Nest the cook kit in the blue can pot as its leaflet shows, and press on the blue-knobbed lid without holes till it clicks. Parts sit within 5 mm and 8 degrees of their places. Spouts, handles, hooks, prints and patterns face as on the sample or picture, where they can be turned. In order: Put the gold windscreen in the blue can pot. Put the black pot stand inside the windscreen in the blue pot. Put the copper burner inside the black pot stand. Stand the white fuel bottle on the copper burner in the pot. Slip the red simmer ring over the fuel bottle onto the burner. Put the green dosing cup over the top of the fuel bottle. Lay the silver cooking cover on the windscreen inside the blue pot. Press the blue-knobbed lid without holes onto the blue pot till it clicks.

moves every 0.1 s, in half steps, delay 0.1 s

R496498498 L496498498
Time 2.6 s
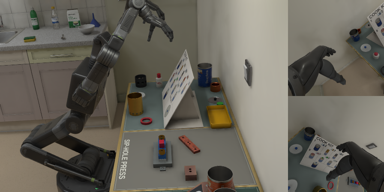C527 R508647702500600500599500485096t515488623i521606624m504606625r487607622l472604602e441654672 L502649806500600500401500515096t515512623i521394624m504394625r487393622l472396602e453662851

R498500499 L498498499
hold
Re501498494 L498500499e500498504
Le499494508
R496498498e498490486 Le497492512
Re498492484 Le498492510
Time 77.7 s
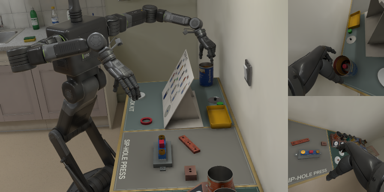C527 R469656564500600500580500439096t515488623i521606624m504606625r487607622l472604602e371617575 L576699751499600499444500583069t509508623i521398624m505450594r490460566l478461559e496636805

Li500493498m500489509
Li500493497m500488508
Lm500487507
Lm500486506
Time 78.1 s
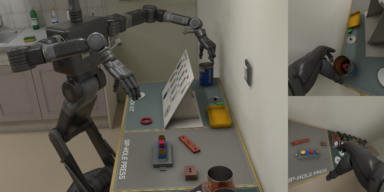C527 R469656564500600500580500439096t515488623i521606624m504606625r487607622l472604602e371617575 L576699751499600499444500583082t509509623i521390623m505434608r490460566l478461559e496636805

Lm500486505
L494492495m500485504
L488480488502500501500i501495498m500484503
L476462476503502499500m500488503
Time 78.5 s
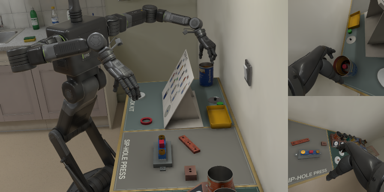C527 R469656564500600500580500439096t515488623i521606624m504606625r487607622l472604602e371617575 L575698751499600499444500583090t509509623i521391623m504416614r490460566l478461559e496636805

L463442461503504499500m500491503
L450428449504506500500m500494503
L443416441506506501500m500494502
L438416437507508499500m500494502
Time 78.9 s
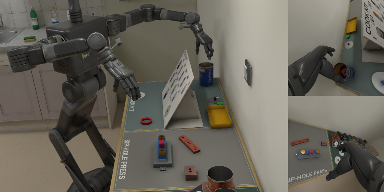C527 R469656564500600500580500439096t515488623i521606624m504606625r487607622l472604602e371617575 L568687743499600502446498584096t509509623i522387621m504403618r490460566l478461559e494635807

L436418432507508499500m500494502
L434424428507510499500m500495502
L432428428508510501500m500495502
L429436424509510500500m500495501
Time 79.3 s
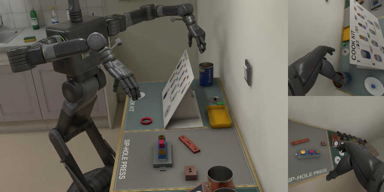C527 R469656564500600500580500439096t515488623i521606624m504606625r487607622l472604602e371617575 L556672730501600507451494587096t509509623i522387621m504396621r490460566l478461559e495634806

L424444420509510500500m500494501
L420456416509510500500m500494501
L420472416509510500500m500494501e541486453
L419492413509510500500m500494500e542482446
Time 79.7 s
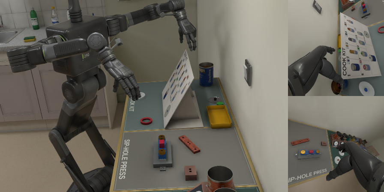C527 R469656564500600500580500439096t515488623i521606624m504606625r487607622l472604602e371617575 L541662714502599513457489589096t509509623i522387621m504388623r490460566l478461559e501633800

L418512415509510500500m500494500e543488443
L419532417509512500500m500494500e543498438
L423548422509512500500m500495500e542502436
L428560426509510500500
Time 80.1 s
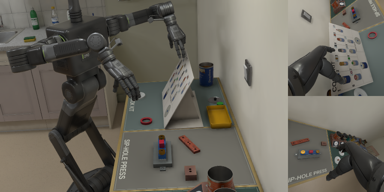C527 R469656564500600500580500439096t515488623i521606624m504606625r487607622l472604602e371617575 L526665698504598520463483591096t509509623i522387621m504380623r490460566l478461559e510631788

L428568430509510500500
L427572432507510499500
L428572437507510499500
L428574441507510499500e527520411
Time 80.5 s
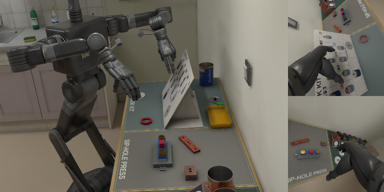C527 R469656564500600500580500439096t515488623i521606624m504606625r487607622l472604602e370617575 L513677685506597525469478592096t509509623i522387621m504378623r490460566l478461559e518633773

L426578445507510499500
L428580450507510499500
L429582457507510499500
L431588464506508501500
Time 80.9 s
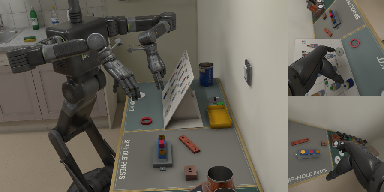C527 R469656563500600500580500439096t515488623i521606624m504606625r487607622l472604602e370618575 L499693674508595530475473593096t509509623i522387621m504378623r490460566l478461559e522638755

L431592469504508500500
L435590473504506500500
L440586477504506500500
L453572483503504499500
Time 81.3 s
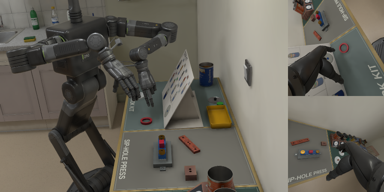C527 R469656563500600500580500439096t515488623i521606624m504606625r487607622l472604602e370617575 L484713667510593534480468593096t509509623i522387621m504378623r490460566l478461559e521649739

L467554490501504498500e487530466
L484532497
hold
L498504504
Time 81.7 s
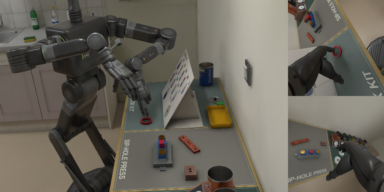C527 R469656563500600500580500439096t515488623i521606624m504606625r487607622l472604602e370617575 L479723664512593535482467593096t509509623i522387621m504378623r490460566l478461559e519656731

hold
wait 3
L503498503
L504498506
hold
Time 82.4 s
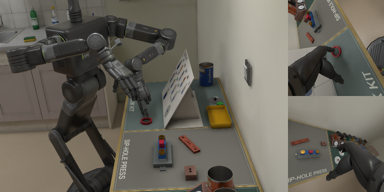C527 R469656563500600501580500439096t515488623i521606624m504606625r487607622l472604602e370617575 L479723664512593535482467593096t509509623i522387621m504378623r490460566l478461559e519656731

hold
hold
L499508502
L499520502
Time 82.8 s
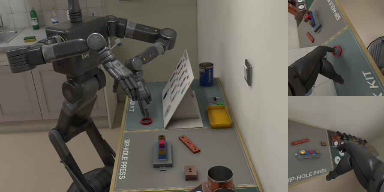C527 R469656563500600500580500439096t515488623i521606624m504606625r487607622l472604602e370617575 L479723665512593535482467593096t509509623i522387621m504378623r490460566l478461559e519656732

L499530502
L498532504
L498528504
L501520503
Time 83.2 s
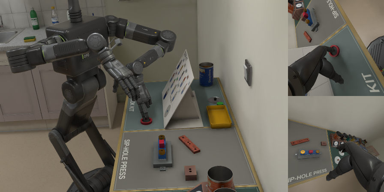C527 R469656563500600500580500439096t515488623i521606624m504606625r487607622l472604602e370617575 L479729665511593535482467593096t509509623i522387621m504378623r490460566l478461559e518659732

L501512503
hold
hold
Lm500500499
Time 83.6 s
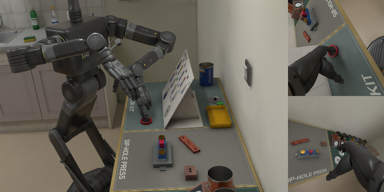C527 R469656563500600500580500439096t515488623i521606624m504606625r487607622l472604602e370617575 L479731665512593534482468593096t509509623i522387621m504378623r490460566l478461559e517661732

Lm501500499
Li499508503m500486493
Li499513505m501483491
Li500513504m501483490
Li501513504m499486491
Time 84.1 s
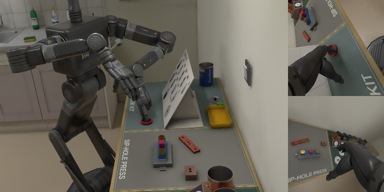C527 R469656563500600501580500439096t515488623i521606624m504606625r487607622l472604602e370617575 L479731665512593535482468593096t509509623i521392623m506368617r490460566l478461559e517661732

L499498502m496488492
Lm492489492
Lm488489492
Lm486489492
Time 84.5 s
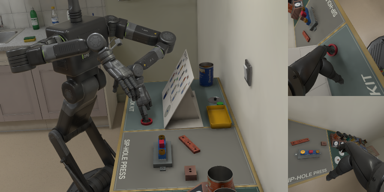C527 R469656563500600500580500439096t515488623i521606624m504606625r487607622l472604602e370617575 L479731665512593535482467593096t509509623i520392623m506367617r490460566l478461559e517661732

Lm486490492
Lm488487489
Lm491484487
Lm495484487
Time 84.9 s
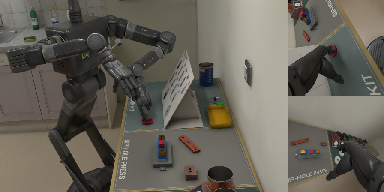C527 R469656563500600500580500439096t515488623i521606624m504606625r487607622l472604602e370617575 L479731665512593535482467593096t509509623i518392623m500368618r490460566l478461559e517661732

Lm499484487
Lm502484487
Lm502484487
hold
